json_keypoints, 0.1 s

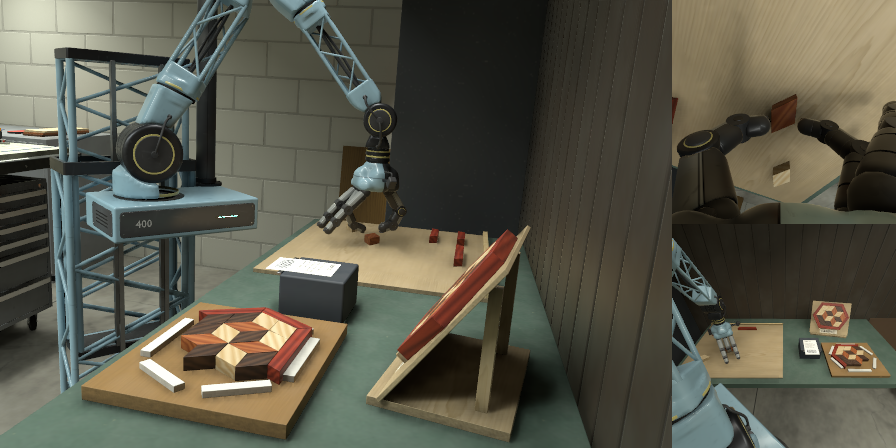R 344 465 39, 0 0 -100, -37 -93 0, 33, tips 0 -29 158, 30 124 157, 0 27 160, -30 124 157. Base. Camera 1388 -509 361, -76 62 -21, 62 78 6
{"arm": {"points": [344.0, 465.5, 159.4, 353.8, 490.0, 39.4, 333.9, 440.5, 39.5], "thumb": [0.0, -29.3, 158.1], "index": [30.3, 124.3, 157.2], "middle": [0.0, 27.3, 160.5], "ring": [-30.3, 124.4, 156.7]}, "base": [0.0, 0.0, 0.000]}

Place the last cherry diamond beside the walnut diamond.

{"arm": {"points": [343.9, 465.6, 150.2, 353.8, 490.2, 30.2, 334.0, 440.8, 30.2], "thumb": [0.0, -29.6, 158.0], "index": [30.3, 124.6, 157.0], "middle": [0.0, 26.6, 160.3], "ring": [-30.3, 124.7, 156.5]}, "base": [-0.1, 0.2, 0.000]}
